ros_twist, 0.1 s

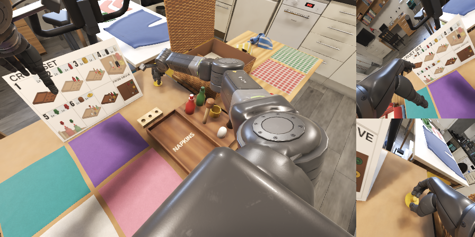R 624 -489 29, 0 0 -100, 93 -37 0, 21, tips 15 30 124, 24 66 125, 7 66 125, -10 40 66, -21 39 59. L 533 -53 344, -1 0 -100, -100 0 1, 96, tips 15 12 123, 21 -106 124, 4 -106 125, -13 -107 122, -28 -104 102. Base. Head -46 52. Camera 66 -57 613, 40 -44 -80, -72 -70 3

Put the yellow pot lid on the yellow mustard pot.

right_twist: {linear: {x: -0.002, y: 0.000, z: -0.019}, angular: {x: 0.00, y: 0.00, z: 0.00}}
right_gripper: {position: 0.025}
right_thumb: {thumb_x: 0.000, thumb_y: 0.000, thumb_z: 0.000}
right_index: {index_x: 0.000, index_y: 0.000, index_z: 0.000}
right_middle: {middle_x: 0.000, middle_y: 0.000, middle_z: 0.000}
right_ring: {ring_x: 0.000, ring_y: 0.000, ring_z: 0.000}
right_little: {little_x: 0.000, little_y: 0.000, little_z: 0.000}
left_twist: {linear: {x: 0.000, y: 0.000, z: 0.000}, angular: {x: 0.00, y: 0.00, z: 0.00}}
left_gripper: {position: 0.096}
left_thumb: {thumb_x: 0.000, thumb_y: 0.000, thumb_z: 0.000}
left_index: {index_x: 0.000, index_y: 0.000, index_z: 0.000}
left_middle: {middle_x: 0.000, middle_y: 0.000, middle_z: 0.000}
left_ring: {ring_x: 0.000, ring_y: 0.000, ring_z: 0.000}
left_little: {little_x: 0.000, little_y: 0.000, little_z: 0.000}
cmd_vel: {linear: {x: 0.000, y: 0.000}, angular: {z: 0.00}}
head: {pan: 0.00, tilt: 0.00}
